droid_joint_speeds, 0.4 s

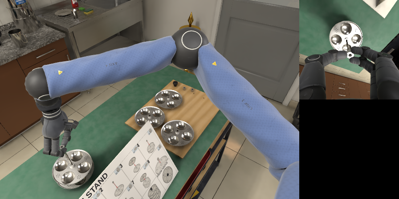R joints 121 -4 -108 74 -69 38 38, 782 269 205, -2 14 -99, -70 71 12, 6, tips 0 -16 159, 15 13 160, -15 12 160. Torso joints 570. Base. Camera 175 240 894, 62 -40 -68, -58 -81 -4

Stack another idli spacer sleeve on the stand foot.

[-0.07, 0.10, 0.04, 0.19, 0.16, -0.23, 0.13, 1.00, 0.000, 0.000, 0.000, 0.000, 0.000, 0.000, 0.000, 0.000, 0.000, 0.002, 0.000, 0.000, 0.000]
